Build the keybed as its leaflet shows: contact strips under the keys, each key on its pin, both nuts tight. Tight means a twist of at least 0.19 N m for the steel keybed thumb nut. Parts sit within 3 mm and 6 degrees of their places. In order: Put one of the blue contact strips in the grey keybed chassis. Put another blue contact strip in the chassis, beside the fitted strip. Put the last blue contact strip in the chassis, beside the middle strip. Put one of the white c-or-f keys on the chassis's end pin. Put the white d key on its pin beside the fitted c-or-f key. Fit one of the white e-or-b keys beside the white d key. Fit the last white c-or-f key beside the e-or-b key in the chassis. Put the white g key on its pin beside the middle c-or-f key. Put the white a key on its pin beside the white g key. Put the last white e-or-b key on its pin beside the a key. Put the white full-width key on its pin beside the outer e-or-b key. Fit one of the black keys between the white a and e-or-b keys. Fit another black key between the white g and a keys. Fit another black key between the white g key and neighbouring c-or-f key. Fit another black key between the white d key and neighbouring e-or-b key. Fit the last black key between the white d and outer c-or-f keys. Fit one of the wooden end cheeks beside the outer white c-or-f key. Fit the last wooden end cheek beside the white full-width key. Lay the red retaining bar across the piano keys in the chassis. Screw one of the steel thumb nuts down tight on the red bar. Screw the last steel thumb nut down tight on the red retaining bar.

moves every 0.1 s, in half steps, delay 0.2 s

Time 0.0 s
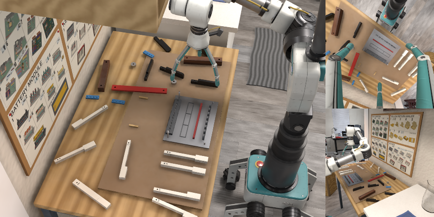C549 R531803554500600500483500401175t500404700i583548700m417548700e550760635

R502498498
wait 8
R502500496
R502512496t500506500i495497500m505497500
R502528496t500512500i490494500m510494500e509492514
R502538498t500512500i490494500m510494500e515480517
R502538500t500511500i491495500m509495500e519472519
R504526498t500511500i490495500m510495500
R502514498t500511500i491495500m509495500
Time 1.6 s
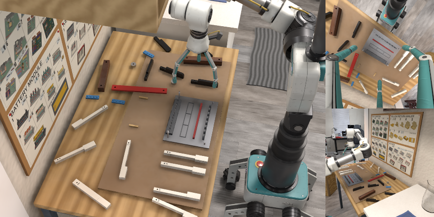C549 R531808554500600500483500401151t500419700i571541700m429541700e552757637

Rt500511500i491495500m509495500
Rt500511500i491494500m509494500
Rt500511500i491494500m509494500
Rt500511500i490494500m510494500
Rt500511500i490495500m510495500
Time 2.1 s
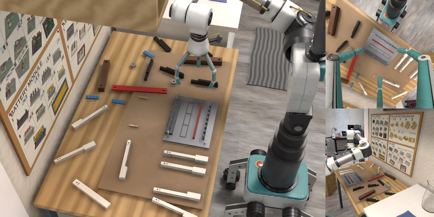C549 R531810554500600500483500401114t500438700i556532700m444532700e553757637

R502496496t500511500i490495500m510495500
R504496496t500512500i490494500m510494500
Rt500512492i490494498m510494498
Rt500512481i490494487m510494487
R502498496t500512470i490494477m510494477
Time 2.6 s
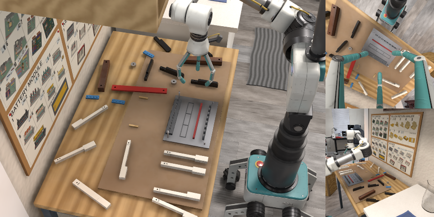C549 R531810554500600500483500401076t500458698i539523699m461523699e553757637

Rt500511477i490494472m510494472
Rt500509489i491495482m509495482
Rt500503498i498499492m502499492
Rt500503500i499499498m501499498 B502505501
Rt500502499i497499499m503499499 B506515504
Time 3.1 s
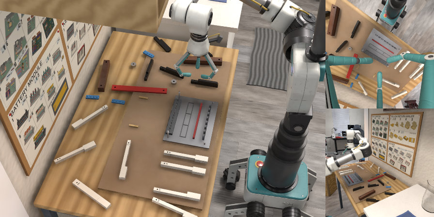C549 R531810553500600500483500401040t500474668i523513668m477513668e553757637

Rt500506497i492495497m508495497 B510526507
Rt500501499i499499499m501499499 B513536510
Rt500499501i501500501m499500501 B517545512
Rt500497502 B520553514
B522558515
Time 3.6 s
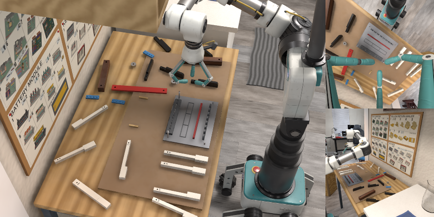C549 R522810534500600500486500401035t500477667i521512667m479512667e542756619

B523562517
B524564518
B524564518
B524563517
B522560516
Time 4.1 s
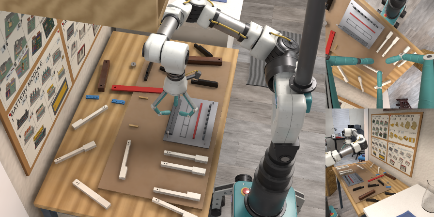C549 R507810500500600500492500400036t500476668i521512668m479512668e521756584

B520554515
B518547513
B515539511
B512530508
B508519505
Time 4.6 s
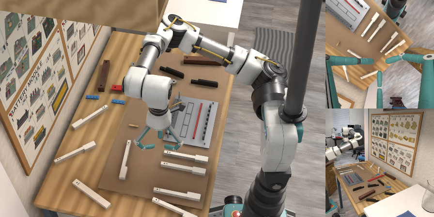C549 R495810468500600500497500400036t500476668i521512668m479512668e505757555

B503509502
hold
hold
hold
hold
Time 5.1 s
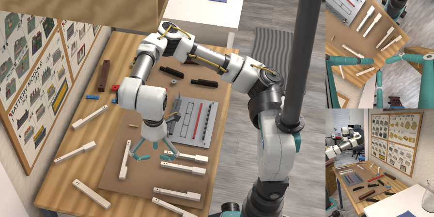C549 R494810463500600500497500400036t500476668i521512668m479512668e503757550

hold
hold
hold
hold
hold
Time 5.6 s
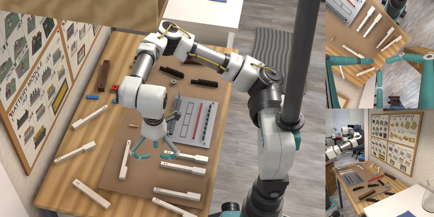C549 R493810462500600500498500400036t500476668i521512668m479512668e503757549

R501498520500498500500e511492527
R500498546e525482553
R498498586500496500500e548464590
R497498612500494500500e565458609
R496496628500492500500e570476619
R496498634500492500500e566504615
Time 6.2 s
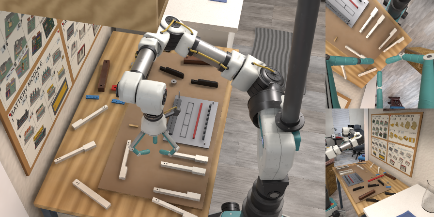C549 R493810474500600500500500400036t500476668i521512668m479512668e509751561

R494498634500492500500e561526609
R494500632502492498500e563534607
R494496632502492498500
R496498632502492500500
R494498632502492500500
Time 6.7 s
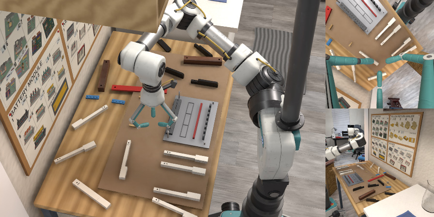C549 R491810501500600499505499400036t500476668i521512668m479512668e523755585

R494498632502492500500
R494498632502492500500
R496498632502492500500
R496498634502492500500e577534558
R494496632502492500500e575528550
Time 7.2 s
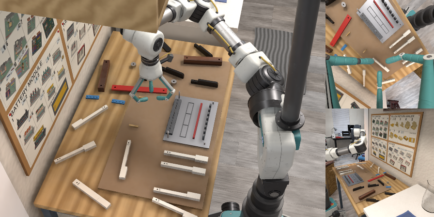C549 R489810530501600499511499401036t500476668i521512668m479512668e539763602

R494496634504492500500
R494496632502492500500
R494498632502494500500
R496498632502494500500
R496498632502492500500
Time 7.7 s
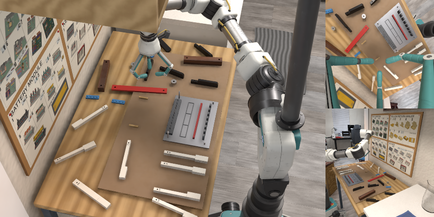C549 R488810559501600499517499402036t500476668i521512668m479512668e553770611

R496498634502492500500
R494498634502492500500
R494498634504492500500e531510511
R494496632504492500500e528506509
R496496632504492500500e518500505
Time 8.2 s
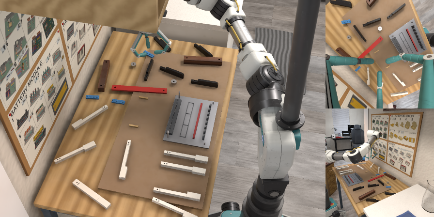C549 R486810592502600499524499403036t500476668i521512668m479512668e562774616

R496496632502492502500e510498504
R496498632502492502500e504498502
R494498632502492502500e496494498
R494498632502492500500
R494498632504492500500
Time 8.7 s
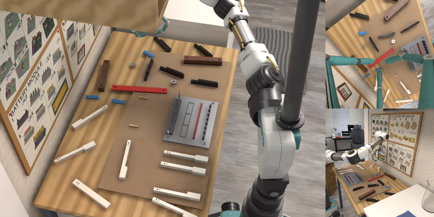C549 R484810618502600499529499404036t500476668i521512668m479512668e565774616

R494500628504492500500
R495516614504494502500
R497536594504496502500
R499556562504496502500
R500566532
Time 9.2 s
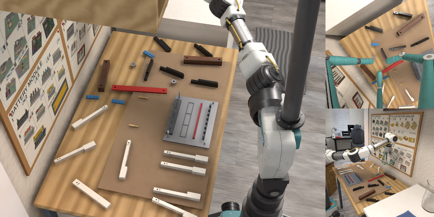C549 R482813648502600500534499406036t500476668i521512668m479512668e559771614

R502572510
R502572500
R502570498
R502570498
R502570496
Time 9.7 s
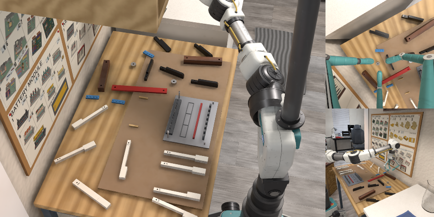C549 R482829653502600501535500406036t500476668i521512668m479512668e561777616

R504570496
R504570496
R504570496
R504570498
R502570498
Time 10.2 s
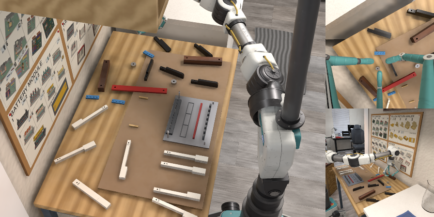C549 R482843653502600501535501406036t500476668i521512668m479512668e564782617

R502570498
R502570496
R504566496
R504558496
R504536498
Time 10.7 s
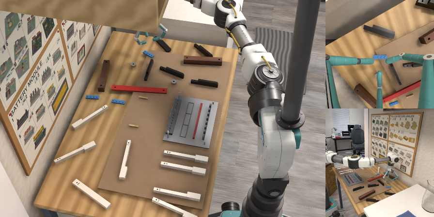C549 R482859653502600501535500406036t500476668i521512668m479512668e565787617

R502516498
hold
hold
hold
hold
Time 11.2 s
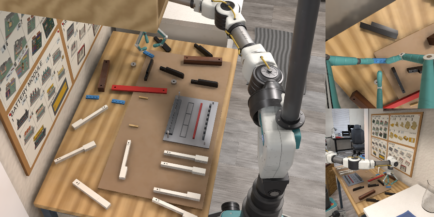C549 R482866653501600501535500406036t500476668i521512668m479512668e565788617

hold
R504494494
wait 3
R502496498
hold
R502498498
R502514496
R502534494498500502500
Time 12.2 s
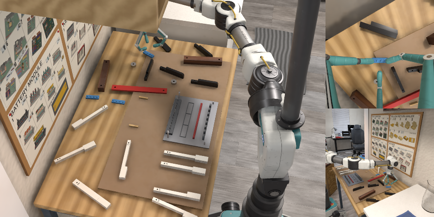C549 R482865652501600501535500406036t500476668i521512668m479512668e565788618

R500550494
R500556496498500502500
R500548496
R502538496
R502522496
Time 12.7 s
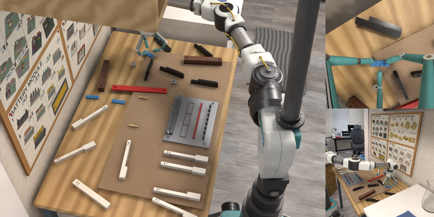C549 R482875652501600500535500406036t500476668i521512668m479512668e564790617

R504508496
hold
Rt500503500i497499500m502499500
Rt500501500i493497500m507497500
Rt500502499i498500500m502500500
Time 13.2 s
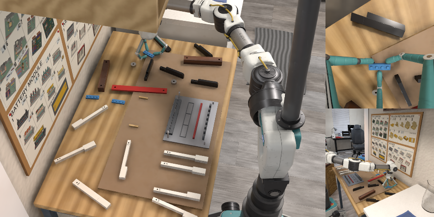C549 R482878652500600500535500406035t500476668i521511667m479511667e564791617

Rt500504497i498499498m503499498
Ri499499498
Rt500506498i497498499m503498499
hold
hold
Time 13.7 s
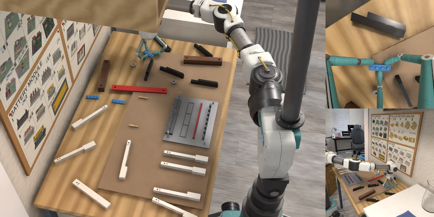C549 R481878652500600500535500406028t500477666i516509665m484510665e564791617

hold
R504474496
R504450494
R504422496
R504408494t500501500m502499500
R504402494500498500500i499500500
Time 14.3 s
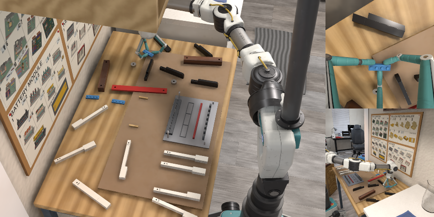C549 R482874652500600500535500407024t500481666i516508666m484509666e565790618

R507402484500494500500e502474502
R516410459500480500500
R525426429500466500500t500502500i498500500m503498499
R533452400500452498500
R540476382500442498500
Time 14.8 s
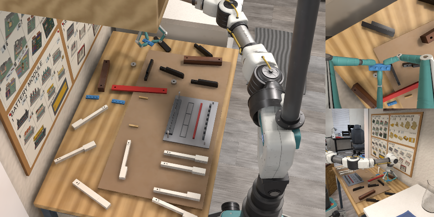C549 R483855648500600500542500409024t500481666i516508666m484510667e570785619

R542492372498436498500t500503499i497499499m504498498
R544496368498434500500i496499499m505497498
R544496366498436500500t500503499
R544498368498436500500i496499499
R544498368498436498500t500503499
